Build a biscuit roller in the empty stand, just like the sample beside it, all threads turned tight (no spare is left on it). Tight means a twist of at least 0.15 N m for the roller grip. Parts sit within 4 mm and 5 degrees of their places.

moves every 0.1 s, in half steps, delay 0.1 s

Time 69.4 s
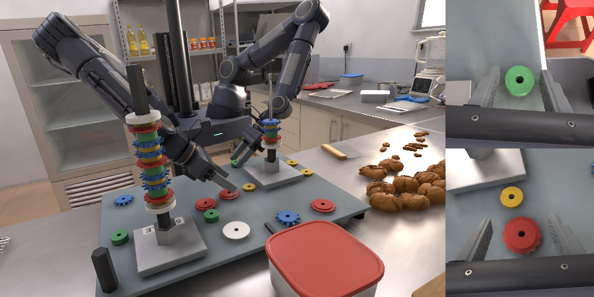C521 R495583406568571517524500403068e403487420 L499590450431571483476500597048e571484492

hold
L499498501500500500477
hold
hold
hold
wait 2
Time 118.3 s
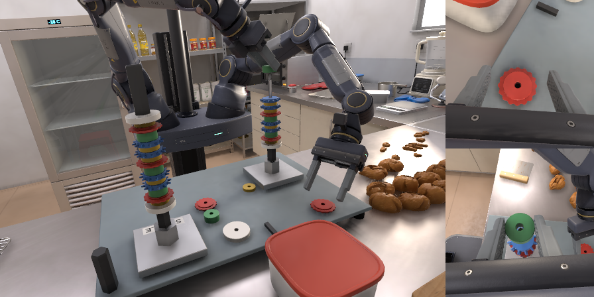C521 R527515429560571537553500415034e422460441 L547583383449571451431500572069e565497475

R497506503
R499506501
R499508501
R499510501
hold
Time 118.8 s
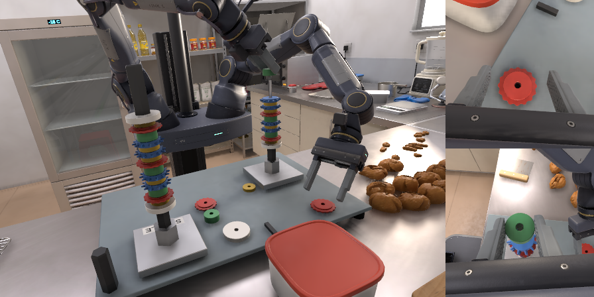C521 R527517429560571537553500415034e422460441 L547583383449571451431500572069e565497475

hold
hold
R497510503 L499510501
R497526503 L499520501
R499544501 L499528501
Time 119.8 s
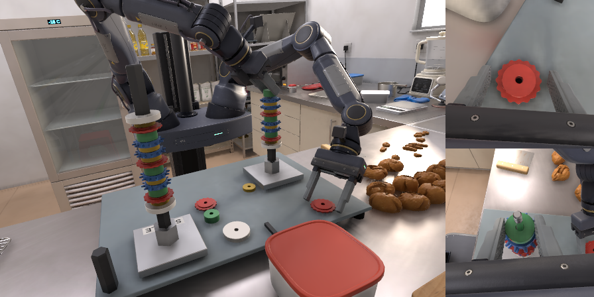C521 R527531429560571537553500415034e423463437 L547591383449571451431500572069e566502474

hold
R499498501500500500514 L497498500500500500476
hold
hold
hold
hold
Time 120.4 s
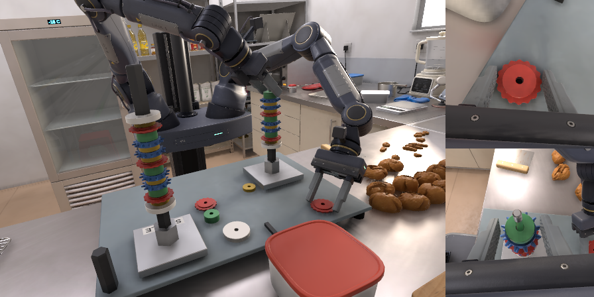C521 R527531429560571537553500415048e423464437 L547591383449571451431500572054e566502474

hold
R496498501 L499496501
R484496493 L499480501
R469494483 L499460504
R452496472e465504493 L496436510
R442502465 L493422516
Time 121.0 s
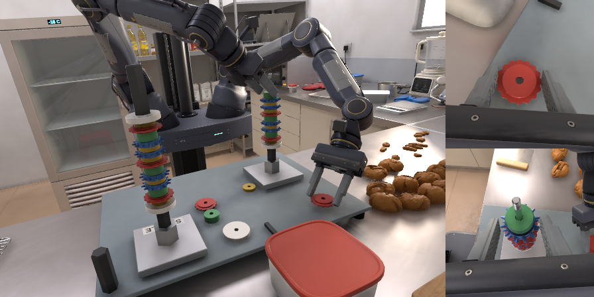C521 R522530426560571537553500415048e419463437 L547583384449571451431500572053e565496476

R449528466500502500500 L487410527
R465560470 L484406535e493428544
R476584476500502500500 L484402541e493430550
R480594480500502500500 L484400544
R483598483 L484400547500502500500
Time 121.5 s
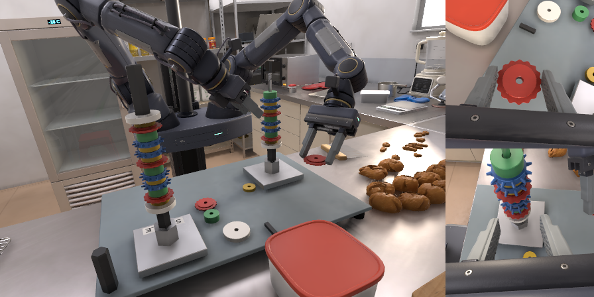C521 R512547418561571536551500414048e415470430 L543559392449571451431500572053e562477488

R484594484500504500500 L484404547
R484596484 L487406547
R486594486499504499500 L487406547
R490590487 L489406548500502500500
R490586490500502500500 L489404551
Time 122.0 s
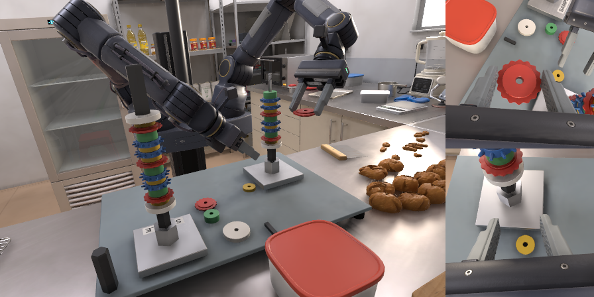C521 R509572414562570535549500413048e416484420 L540533405449571451431500573053e555460504

R494566494e501548476 L486408551501502501500
R497544500499502501500e500536483 L480412554501502501500
R499520501e501516493 L472426557500504500500
Re503506497 L462444558
L453472555
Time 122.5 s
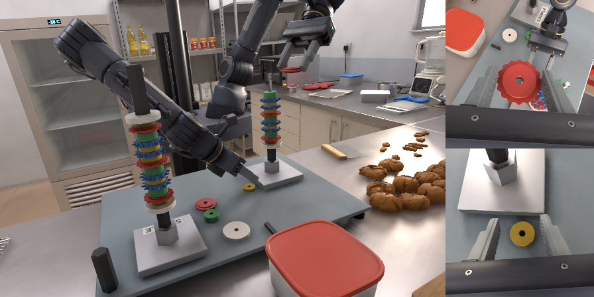C521 R508583413562571534548500412048e416492417 L535514417448571452433500574053e549452518

L449496548500504500500
L456514538
L470520527
L484514516
hold
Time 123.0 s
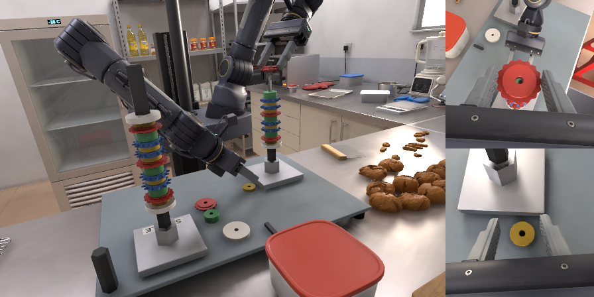C521 R508583413562571534548500412048e416492417 L525515427447571453434500575053e543448528

hold
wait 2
L497500500
L496502499
L497504500
L497506503
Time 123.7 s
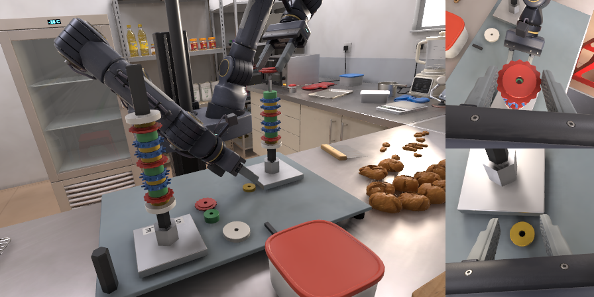C521 R508583413562571534548500412048e416491417 L524516427447571453434500575053e543448528

L497508503
L499508501
L500508500
L500508503
hold
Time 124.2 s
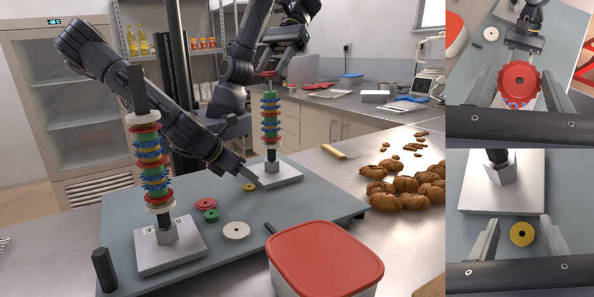C521 R508583413562571534548500412048e416491417 L524518427447571453434500575053e544448527

hold
L499498501
hold
R499506501 L499504501
R499516501 L499512501
R500524500 L499524501
R500528500 L499532501
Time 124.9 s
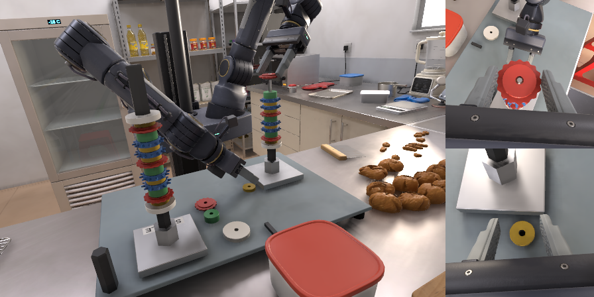C521 R508585413562571534548500412048e417494416 L524520427447571453434500575053e544449526

R499526501 L499534501
R497520503 L499528504
R499512501 L499518504
hold
R499500501
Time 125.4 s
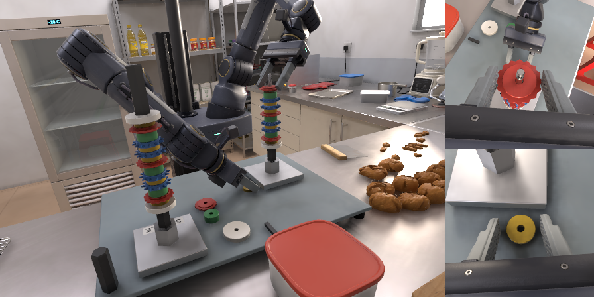C521 R509591413562571534548500412048e417497415 L524527427447571453434500575053e546450524

R499498501500500500477 L499498501500500500514
hold
hold
hold
hold
hold
